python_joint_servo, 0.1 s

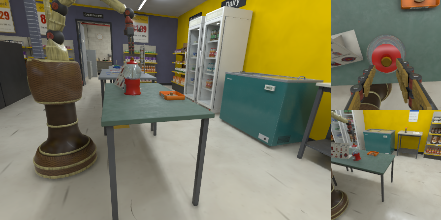R joints 26 18 20 83 1 57 159, 604 -268 1096, 5 0 -100, -9 -100 0, 46. Torso joints 252. Base. Camera 297 -1725 1050, 38 87 -29, 92 -39 4
arm.servo_j([0.448, 0.306, 0.346, 1.446, 0.025, 0.995, 2.776])
arm.gripper.move(0.046)
torso.move(0.252)
base.move(0.000, 0.000, 0.000)

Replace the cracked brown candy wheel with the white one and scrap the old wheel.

arm.servo_j([0.470, 0.180, 0.380, 1.555, 0.095, 0.870, 2.681])
arm.gripper.move(0.070)
